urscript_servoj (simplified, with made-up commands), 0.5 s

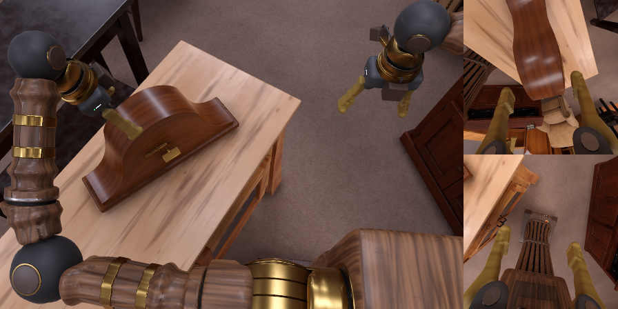R joints 115 3 79 84 115 84 -102, 427 58 1044, 0 0 -100, 0 -100 0, 100. L joints -9 83 -142 94 -82 -106 -44, 363 548 1055, 20 -23 -95, 75 66 0, 100. Torso joints 377. Camera 13 283 1648, 43 6 -90, 10 -99 -2
right: servoj([2.0133, 0.0510, 1.3809, 1.4700, 2.0132, 1.4631, -1.7883])
right: rq_move(0)
left: servoj([-0.1558, 1.4432, -2.4820, 1.6322, -1.4357, -1.8530, -0.7745])
left: rq_move(0)
set_torso([0.377])

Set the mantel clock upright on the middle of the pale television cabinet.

right: servoj([1.9903, 0.0527, 1.3859, 1.4695, 2.0353, 1.4380, -1.7392])
left: servoj([-0.1786, 1.4423, -2.5127, 1.6420, -1.4384, -1.7947, -0.7737])
